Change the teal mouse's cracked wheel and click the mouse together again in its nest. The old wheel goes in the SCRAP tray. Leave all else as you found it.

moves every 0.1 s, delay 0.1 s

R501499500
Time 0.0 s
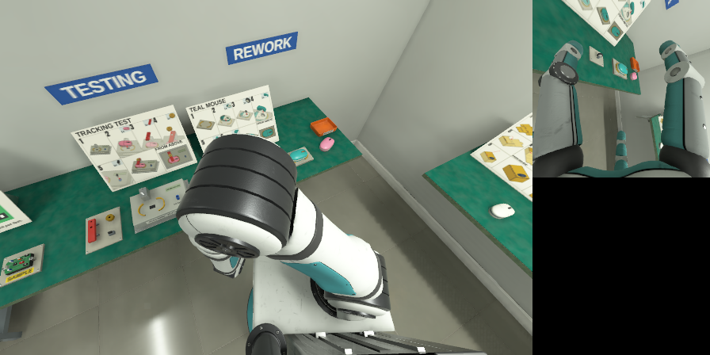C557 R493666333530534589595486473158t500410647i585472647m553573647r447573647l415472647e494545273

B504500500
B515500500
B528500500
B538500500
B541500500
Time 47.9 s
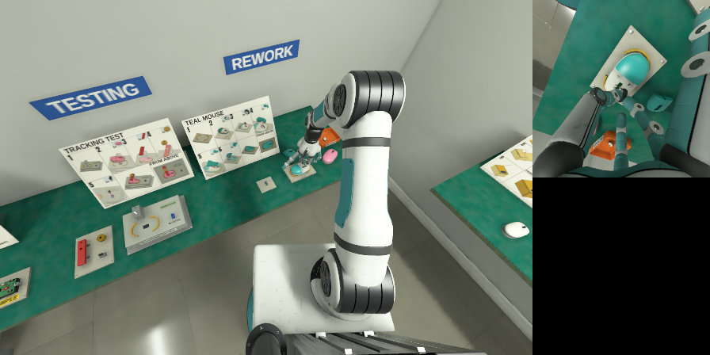C557 R549697402499600502485498599022t500489647i614464628m506508648r478530647l469490647e548560330

hold
hold
R501499499
hold
hold
R501507499
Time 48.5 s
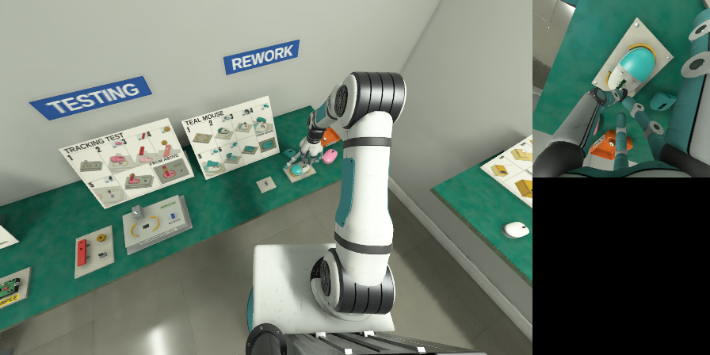C557 R551698403499600503484497599022t500489647i614464628m506508648r478530647l469490647e549561331

R501515498500501500500
R501516498
R501512499
R500507499
R500504499
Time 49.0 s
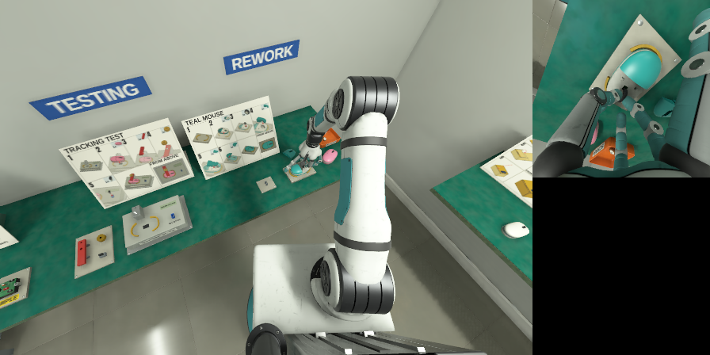C557 R551704403499600502485497599022t500489647i614464628m506508648r478530647l469490647e549565333

R501502499
R501502499
hold
hold
Rt500496500m502502501l497499499
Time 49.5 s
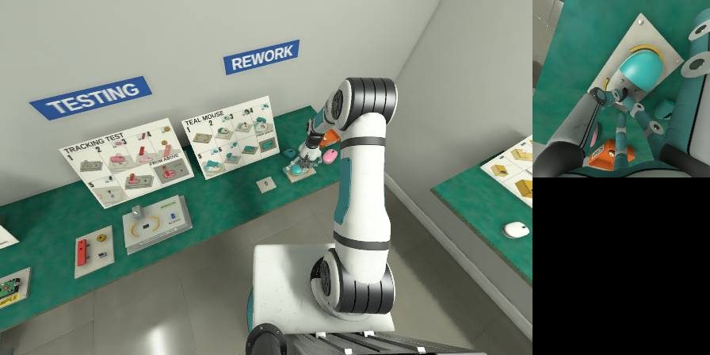C557 R551706403499600503485497599022t500489647i614464628m506508648r478530647l469490647e549566334

Rl493498502
Rt500496500
Rt500496500m502502501l493498502
Rt500496500l493498501
Rm502502501l493498501
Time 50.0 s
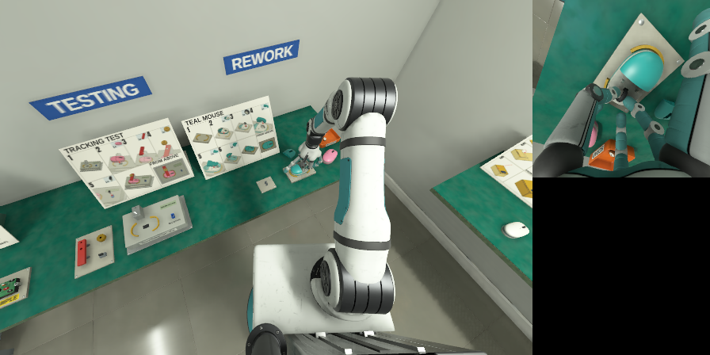C557 R551706403499600503485497599028t500483647i614464628m507509648r478530647l460487649e549566334

Rt500498500l493498501
Rm502502500l493497501
Rm502502500l493497501
Rm502502500l493497500
Rm502502500l493498500
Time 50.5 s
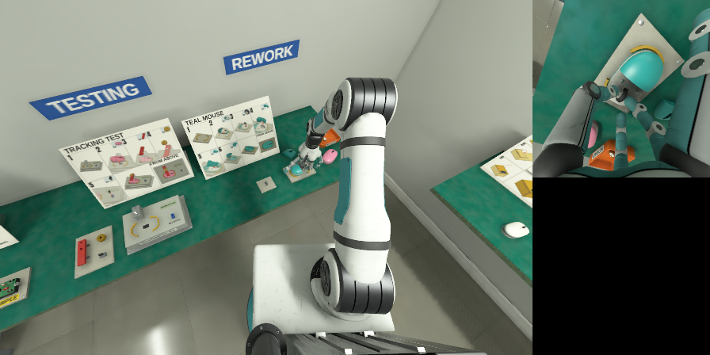C557 R551706403499600502485497599031t500481647i614464628m509511648r478530647l450484650e549566334

Rm502503500l493498500
Rt500501500l493498500
Rm501503500l493498500
R501498499t500495497i499500501m505508495r501498491l464488493
R501495499t500484493m512516493r499501493l451484484
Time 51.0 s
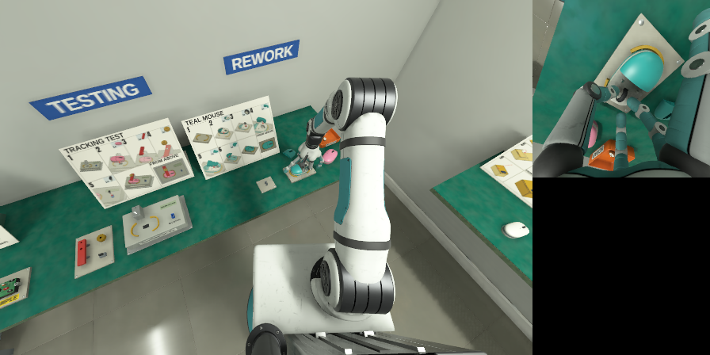C557 R551706403499600503485497599033t500481647i614464628m510514648r478530647l440480650e549566334

R500491500t500481497m512516497r497505499
R497486505t500482500m511515500l481494489
R493483513500501500500t500490502r497504503l492497493
R487485527499502499500l494498495
R482490539498502499500l493498494
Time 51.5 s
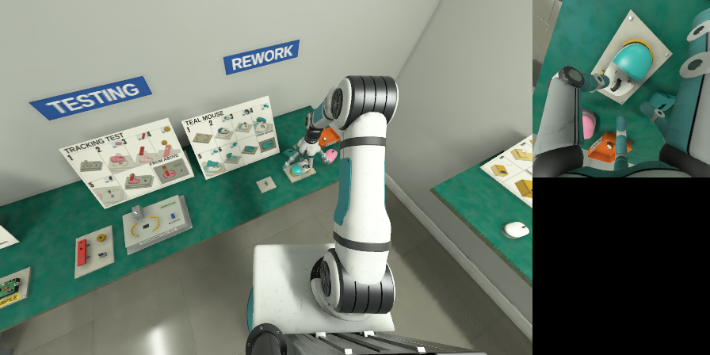C557 R549700407499600502486497599066t500459644i613464629m524533644r476534644l393465634e548564333

R479497543
R480502540499502500500
R483505534
R487507527
R491510518
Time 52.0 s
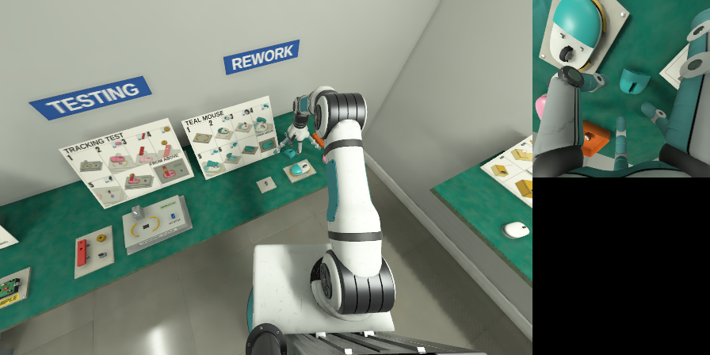C557 R538701429500600499489501599068t500458644i613464629m525534644r475534644l388464630e542582343

R495510511
R498506505
R500502501500500500500
hold
hold
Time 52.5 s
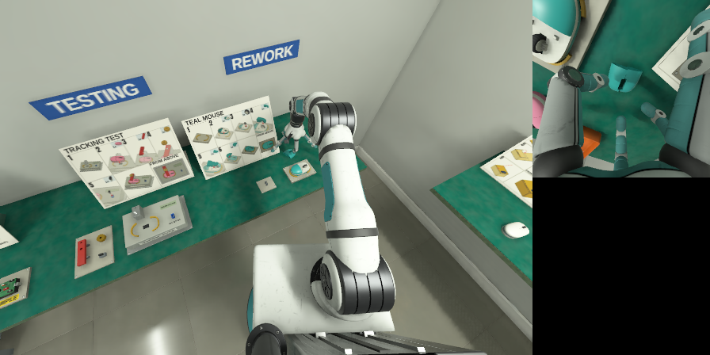C557 R536704432500600499489501599068t500458644i613464629m525534644r475534644l388464630e541588345

hold
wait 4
R500505497500495500500t500501498m499499498r501498498
R499512496500489500500t500501500m499499500r501498500
R498516496500486500500t500505499i498501502m497496499r503496499l501500501
R499515497501486500500t500501500i500500501m500499500r501500500l500500499
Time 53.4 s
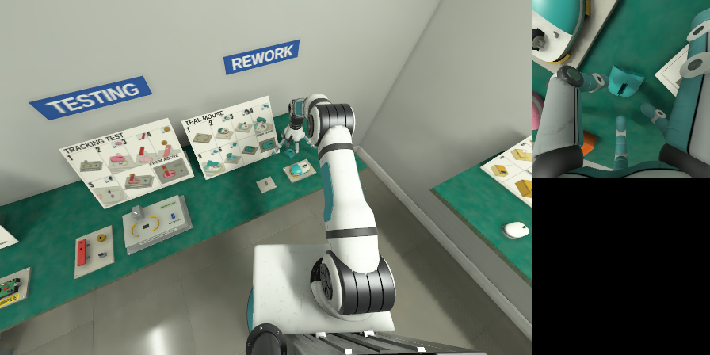C557 R536708431500600499476501597064t500460644i612464629m524532643r476532643l388464630e541590346

R500514497501488500500t500503499i499500502m498497499r502498499l501500500
R500514497500490500500t500506498i495501504m497495498r503495498l503501502
R500513498500493500500t500509497i494502505m495494497r504494497l505501504
R500510499500496500500i492503507l505502504
R501505499t500502499i496501504m499498499r501498499l503501503
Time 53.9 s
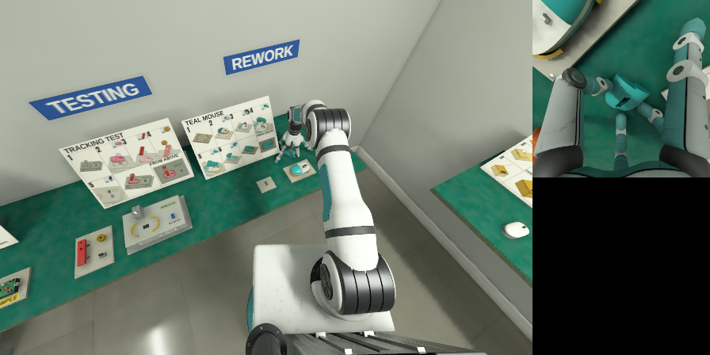C557 R535715431501600500461501592051t500467641i604466637m520528641r481526640l397466638e540594347

Rt500493500i506498495m504504500r496506501l493498494
Rt500492500i506498495m504505500r496506501l492497493
Rt500492501i507498494m505505501
Rt500497499i506498494m501502499r499502499l494498494
R501503498t500500499m498498495r501499495
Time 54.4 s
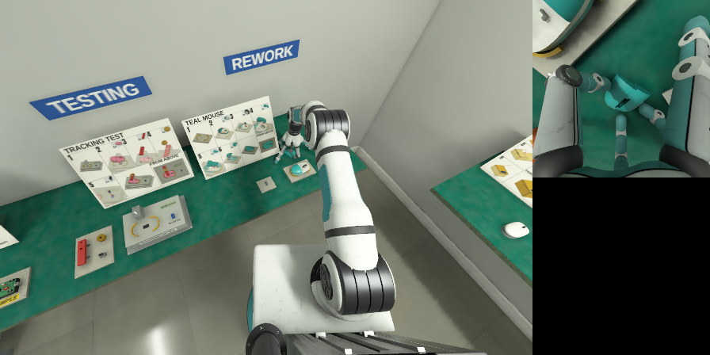C557 R535716431501600500460501592058t500462640i609465633m522530640r479529640l392464633e540595347

Rm497497494
Rm497496494r502497494
Rt500505497i499500501m499498500r501499500l500500501
Rt500508496i497501503m498497501r502497501l502501502
Rt500511495i494502505m497495500r503496500l506502505
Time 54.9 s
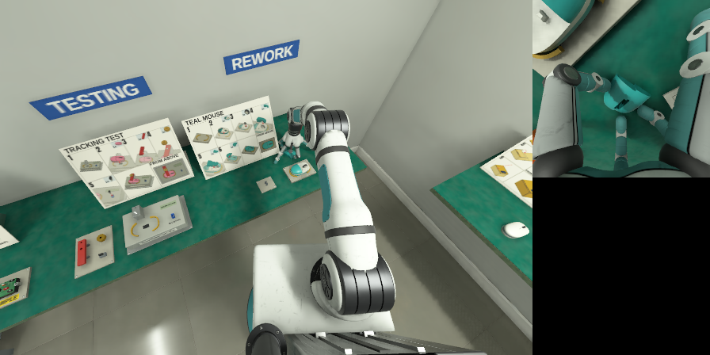C557 R536716431501600499460501592053t500464637i612464629m520528635r481527635l387463629e540595347

Rt500508497i494502505m496493498r503496499l507502506
Rt500507496i494502505m496492496r502497498l507502506
Rt500502496i505498496m499497496r498502498l493498493
Ri502499498m499496496l494498495
Ri502499498
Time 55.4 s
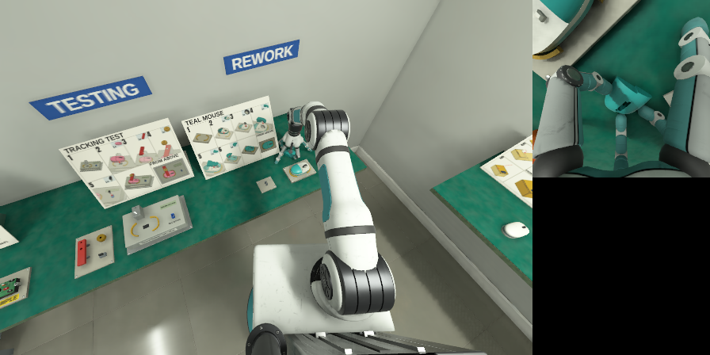C557 R535717431501600499460501592050t500466634i609465633m520530635r483523633l394465635e540595347

R501499499i502500498m499496498
Rt500502499i502500498r500501500
Ri502500498
Ri502499498m498496498
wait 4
R501496499
R501493499
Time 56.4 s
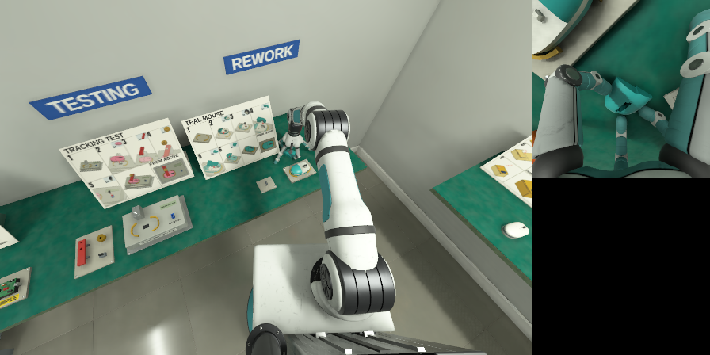C557 R536717431501600499460501592052t500466634i612464629m520530634r481526633l391464633e540595347

R500491499t500501499
R500492499
R501491499
R501490499
R501487499
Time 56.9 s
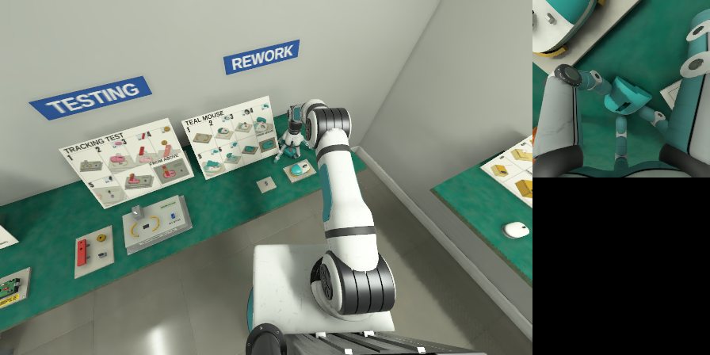C557 R535713431501600500460501592052t500465633i612464629m520529634r481526633l391464633e540592346

R501484498
R501482499
R501482499
R501486499t500502500
R501489499
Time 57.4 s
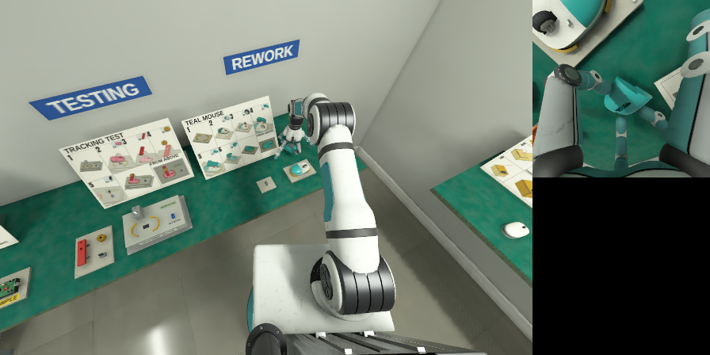C557 R535705431501600500460501592052t500465633i612464629m520529634r481526633l391464633e540587345

R501493499
Rt500502499
hold
hold
R507496489501504501500
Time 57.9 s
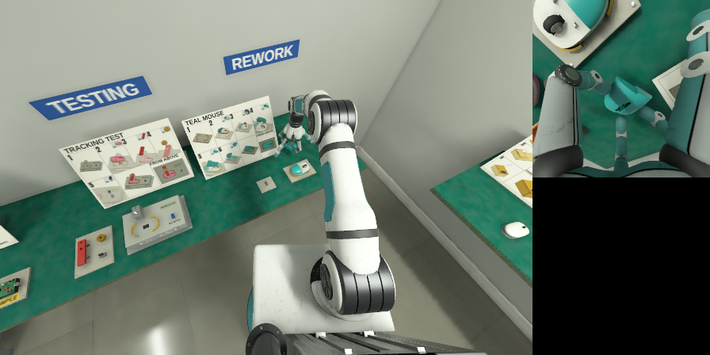C557 R535702431501600499460501592052t500465634i612464629m520529634r481526633l391464633e540586344

R513493478501509501500
R519492468501513500500
R521496464501516500500
R521498463501515501500
R521499465501513501500
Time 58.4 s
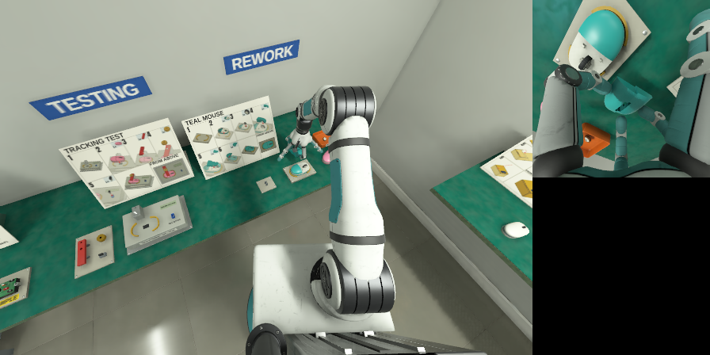C557 R544700415500600502483498598052t500465634i612464629m520529634r481526633l391464633e545570337

R518500470501510500500
R515501474500506500500
R512502480500503500500
R508503487500502500500
R505502492
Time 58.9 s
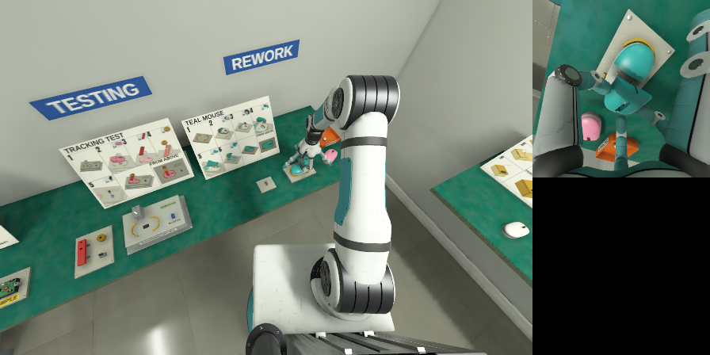C557 R551702403500600503494497600052t500465634i612464629m520529634r481526633l391464633e548563333

hold
R501499499
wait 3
R501504499
R501508499
R501510499
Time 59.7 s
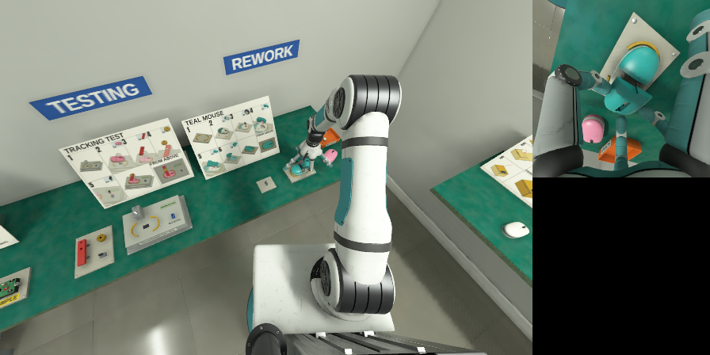C557 R552703403500600503494497600052t500465634i612464629m520529634r481526633l391464633e549565333

R500509499
R499506498
R498504498
R499503498
R500503499
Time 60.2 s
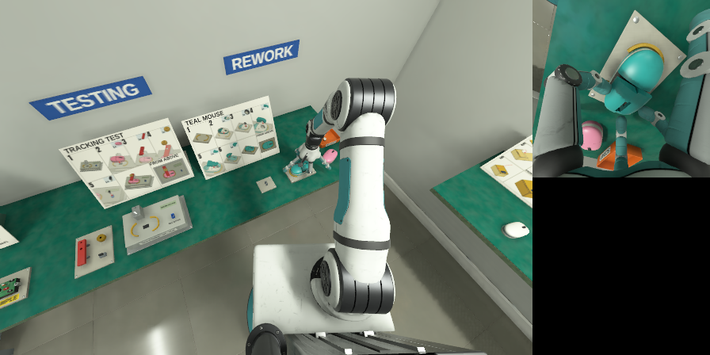C557 R551707402500600503494497600052t500465634i612464629m520529634r481526633l391464633e548566335

R501502499500499500500
R501502499
R501501499500499500500
R500501499
R500502499500499500500
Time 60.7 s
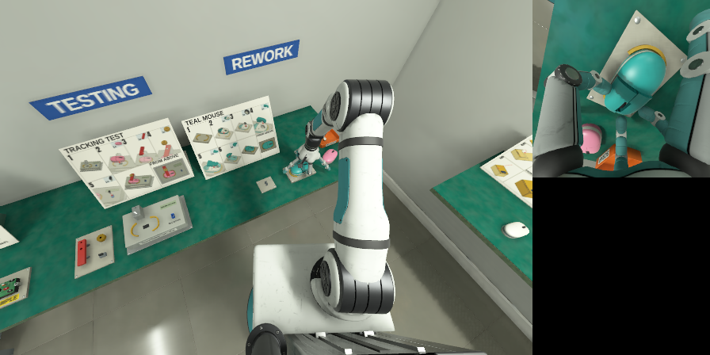C557 R551709402500600503493497600052t500465634i612464629m520529634r481526633l391464633e548567335

Rm499497498
hold
R501500499m499497499
hold
hold
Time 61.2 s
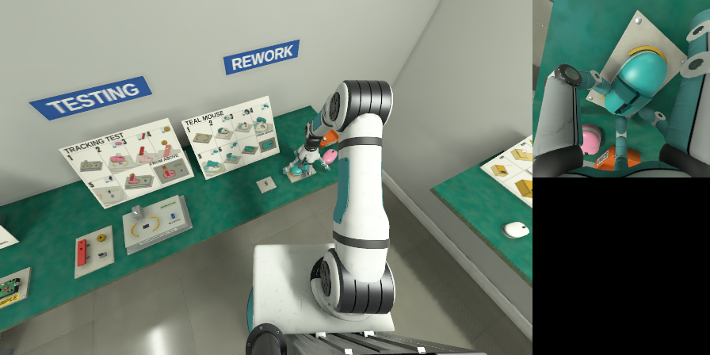C557 R551710402500600502492498600052t500465634i612464629m520530634r481526633l391464633e548568336

R500500499500501500500
R500500498500502500500
R500500498500503500500
R500500498500503500500
hold
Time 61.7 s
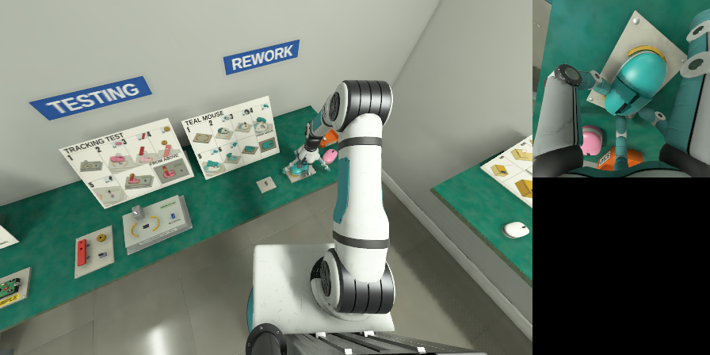C557 R551710402500600502495498600052t500465634i612464629m520530634r481526633l391464633e548568336

R500499499
hold
Rm500496499
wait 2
Rt500501500m500498499
Rt500501500m499500500
Rt500499501m500501501r500501501
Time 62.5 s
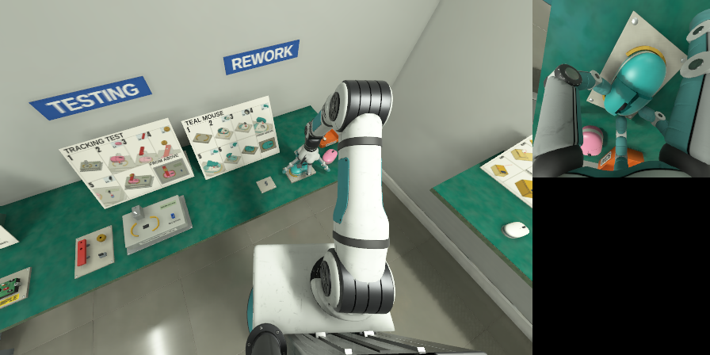C557 R550710402500600502496498600053t500465634i612464629m520530634r481526633l391464633e548568336

Rr499501501
Rt500499501m501501502r499502502
Rt500499502m502501503r499502503
Rt500494506m504504506r497504506
Rt500492510m503503507r495506509l498500498
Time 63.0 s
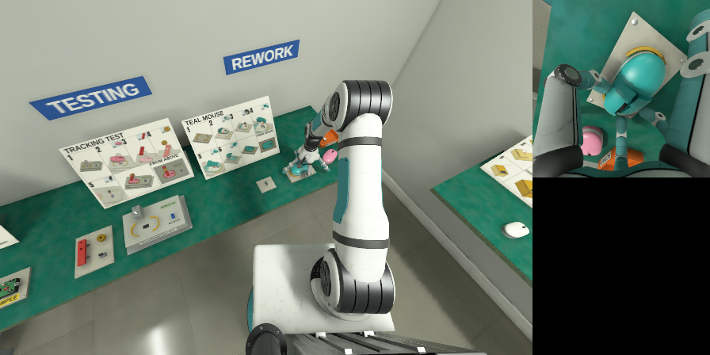C557 R550710402500600502496498600056t500464635i612464629m521532636r481528635l391464633e548568336

Rt500493510i501500500m504504509r494507510l497499497
Rt500498506
hold
Rt500501500m500499501
Rt500499500l499500499
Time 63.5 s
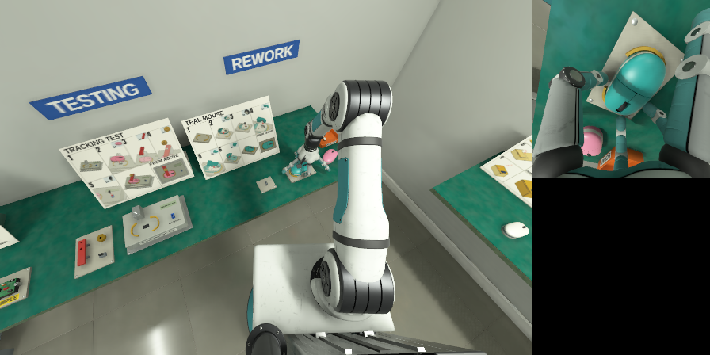C557 R550710402500600502496498600073t500456647i613463629m526537647r474536646l388464630e548568336

Rt500499500
R500497499
R500495499
R500491499
R500486499499498500500
R498483498499496500500
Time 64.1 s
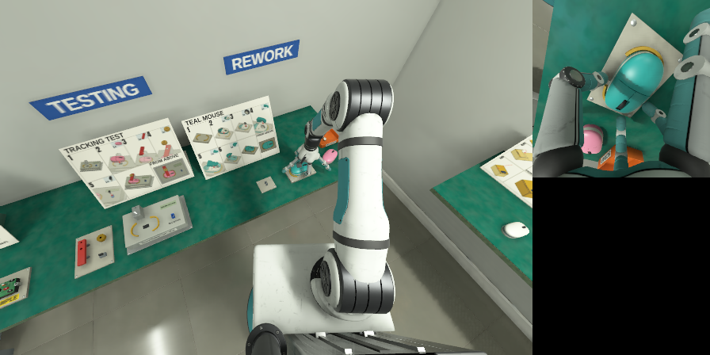C557 R550708402500600502496498600073t500455647i613463629m526536647r474536647l387463629e548567335

R495483497498495500500
R494485497
R495488498499498500500
R497492498
hold
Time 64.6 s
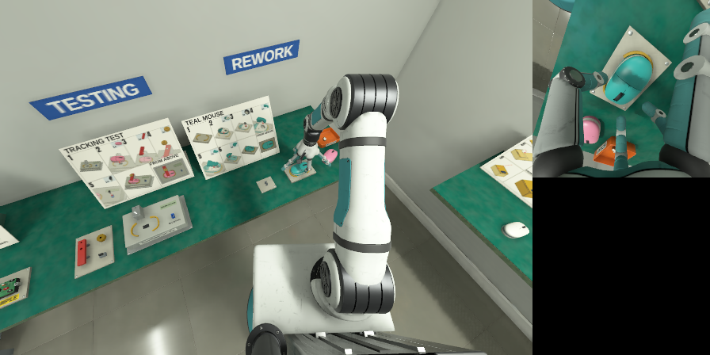C557 R548700401500600500490500599073t500455647i613463629m526536647r474536647l387463629e547562332

hold
hold
Rt500510503m497495502r505494500
Rt500508504
Rt500508503m497495502
Rt500512500m496495501
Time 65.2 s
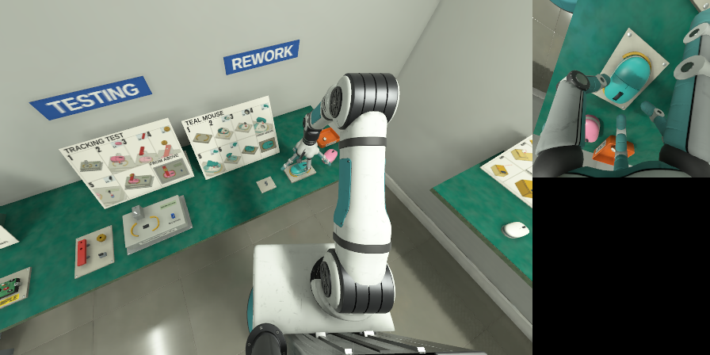C557 R547699401500600500489500599061t500463650i613463629m524532649r478531647l387463629e546562331

Rt500514499m496495501
Rt500515498m496495501
Rt500514497m496495501
Rm496494500
Rm495493499
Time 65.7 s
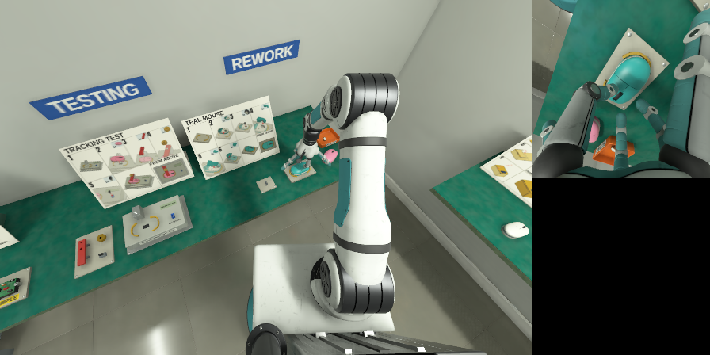C557 R547699401500600500490500599041t500483648i613463629m519526650r479530646l387463629e546562331

Rm494492498
Rm494492498
Rm494492498
R500500499m495494498
R500503499500499500500
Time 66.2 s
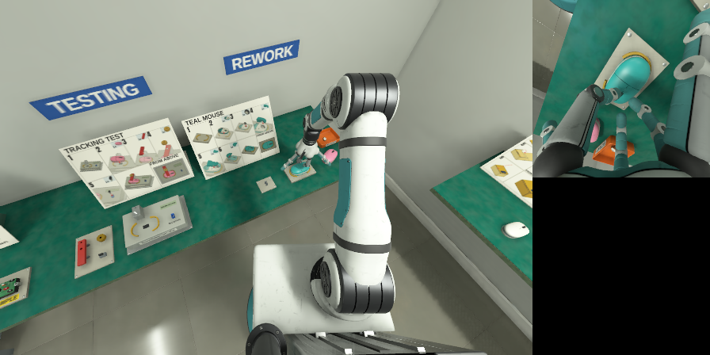C557 R547699401500600500490500599030t500486647i613463629m510514648r479530646l387463629e546562332

R500506499
R501507500
R501507500
R501506499
R501506498
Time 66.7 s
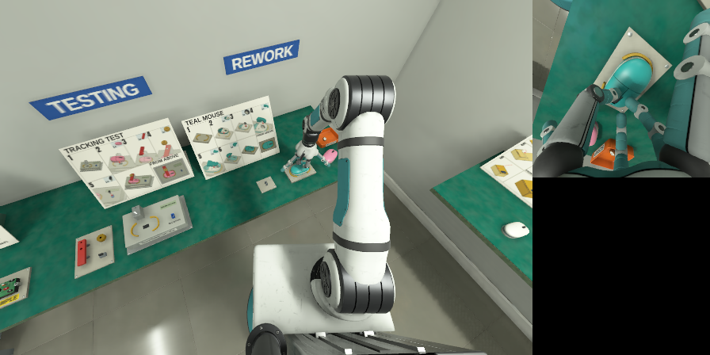C557 R547703401500600500489500599027t500486647i613463629m508512647r479530646l387463629e546564333

R501509498t500499500m501500500
R501510498m501500501
hold
Rt500499501m502499502
R501505498t500499502
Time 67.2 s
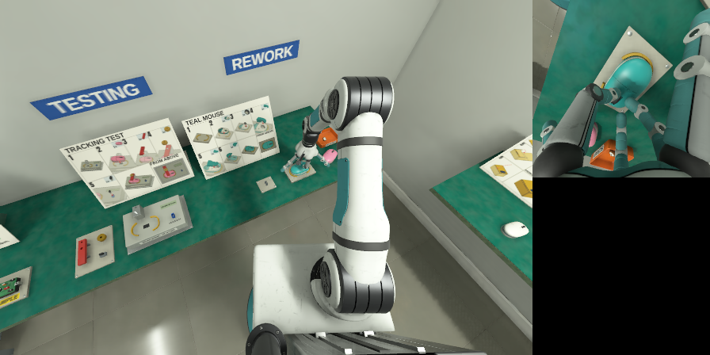C557 R547703402500600500488500599027t500485646i613463629m508511646r479530646l387463629e546565334

R501501497t500500502m502500502
R500496497m502501502
R500491497m503502501
R501490498t500501499m501501500
R501493499t500501499m499500499
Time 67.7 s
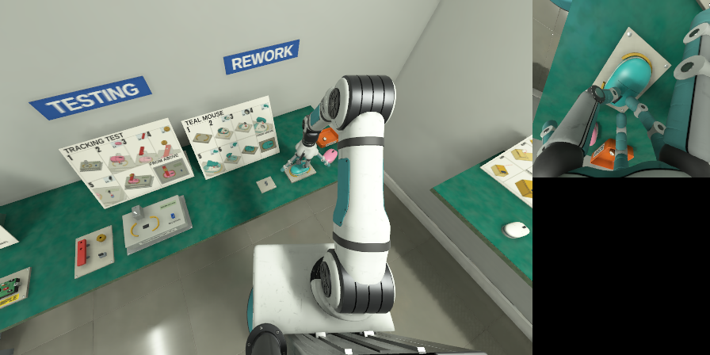C557 R547701401500600499489501599028t500485648i613463629m510512648r479530646l387463629e546563332

R501497499t500500499
hold
Rm499500499
hold
R501497499501500500500t500493497m505507496r501498491
R501488497507500500500t500481492m514519493r499501493
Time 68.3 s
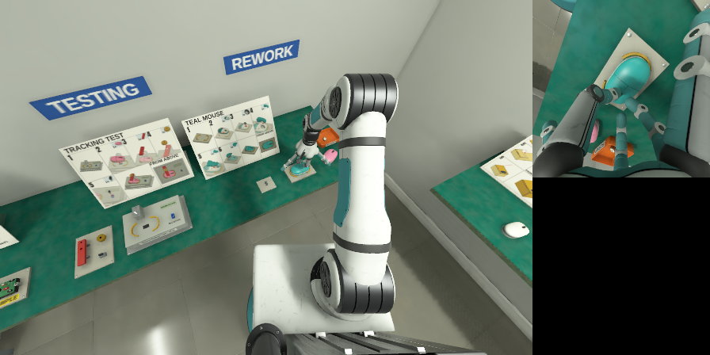C557 R547700401500600500489500599028t500484646i613463629m509512646r479529645l387463629e546562331

R501479495514500500500t500473499m516522499r496505499
R500474493518500500500t500476503m514519504r494509507
R500475491519500500500t500482505m510514505r493509506
R501477489519500500500t500487502m508511502r494509503
R501479487518500500500t500489500m507510500r494509500
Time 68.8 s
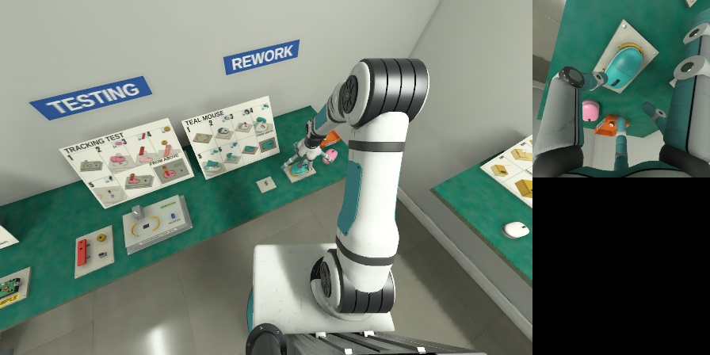C557 R547689399501596527489473596076t500453647i613463629m527537647r473538646l387463629e546550320

R501480484518500500500t500489500m507510500r493509500
R501480481519500500500t500489500m507510500r493509500
R501481477519500500500t500489500m507510500r493509500
R501482474518500500500t500489500m507509500r493510500
R500484472515499500500t500489500m507509500r493510500
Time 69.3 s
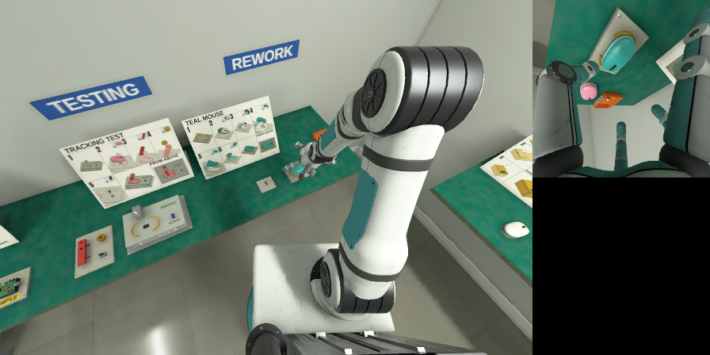C557 R547678390501582558488443581111t500436647i613463629m537551647r463551647l387464629e546539305

R501486472512500500500t500489500m507509500r493510500
R501489477508500500500t500489500m507509500r493509500
R501493483504500500500t500490500m507509500r493509500
R501497491t500489500m507509500r493509500
Rt500490500m506509500r494508500
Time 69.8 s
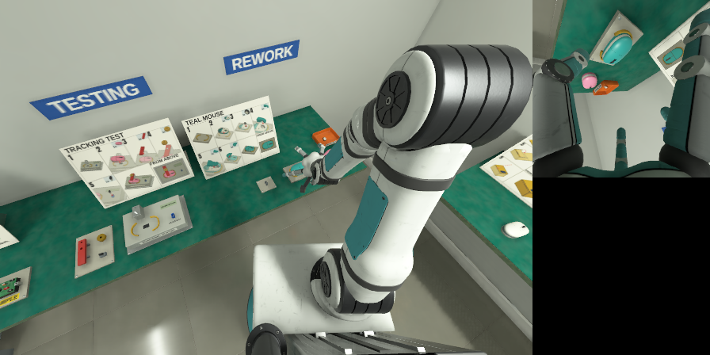C557 R547672379501571570488430571151t500417647i613463629m549567647r451568647l387464629e546534295

hold
hold
hold
hold
hold
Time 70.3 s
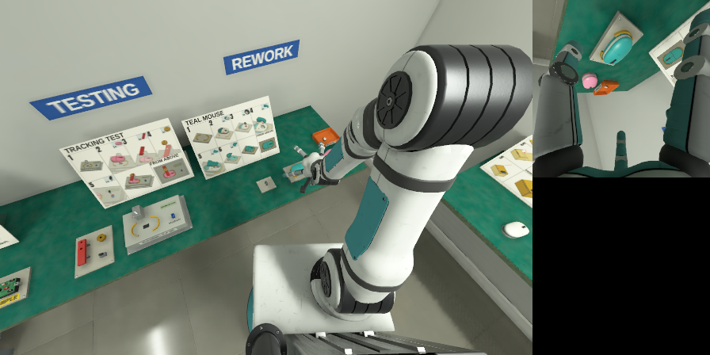C557 R547672379501571570488431571158t500410647i613463629m553573647r447573647l387464629e546534295

hold
hold
hold
hold
hold
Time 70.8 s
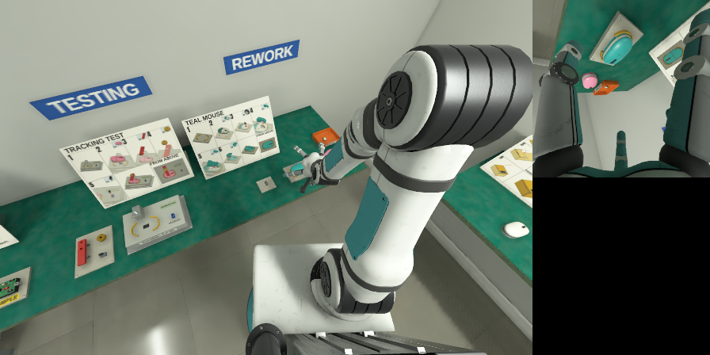C557 R547672379501571570488431571158t500410647i613463629m553573647r447573647l387464629e546534295

done
